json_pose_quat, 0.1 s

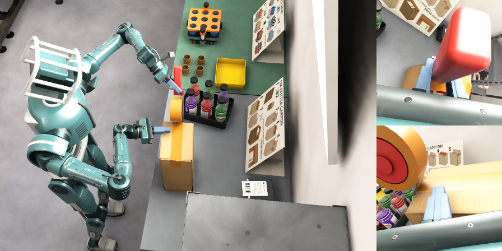R 479 29 1158, 94 27 -18, 28 -96 1, 0. L 517 175 1273, 71 -32 -62, 6 -86 51, 22. Base. Camera 721 -1047 2703, -8 58 -81, 99 11 -2
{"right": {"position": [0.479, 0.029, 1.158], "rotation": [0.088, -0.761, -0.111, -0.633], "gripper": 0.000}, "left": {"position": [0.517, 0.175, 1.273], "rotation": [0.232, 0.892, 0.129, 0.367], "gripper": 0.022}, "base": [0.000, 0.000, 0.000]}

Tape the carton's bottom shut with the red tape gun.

{"right": {"position": [0.480, 0.029, 1.145], "rotation": [0.085, -0.774, -0.116, -0.616]}, "left": {"position": [0.518, 0.193, 1.289], "rotation": [0.244, 0.888, 0.135, 0.366], "gripper": 0.000}}
